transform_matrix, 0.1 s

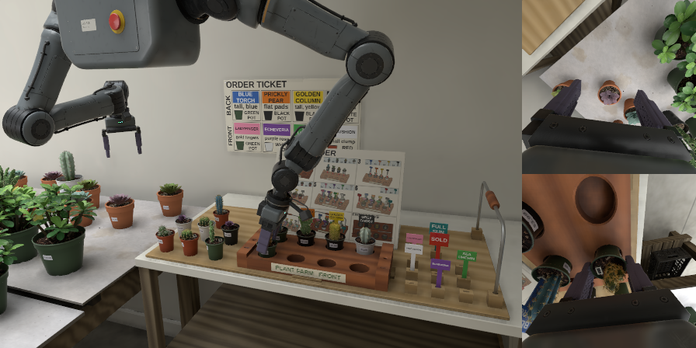R 172 -248 72, -5 27 -96, -99 -17 0, 57. L 213 346 272, 0 0 -100, -82 58 0, 94. Base. Camera -712 -786 567, 82 51 -27, 52 -85 -3
right matrix: 0.161 -0.986 -0.049 0.172 -0.947 -0.168 0.273 -0.248 -0.277 0.003 -0.961 0.072; gripper: 0.057
left matrix: -0.578 -0.816 -0.001 0.213 -0.816 0.578 0.000 0.346 0.001 0.001 -1.000 0.272; gripper: 0.094
base: 0.000 0.000 0.000

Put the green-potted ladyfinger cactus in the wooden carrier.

right matrix: 0.161 -0.986 -0.050 0.172 -0.947 -0.168 0.273 -0.248 -0.277 0.003 -0.961 0.073; gripper: 0.072
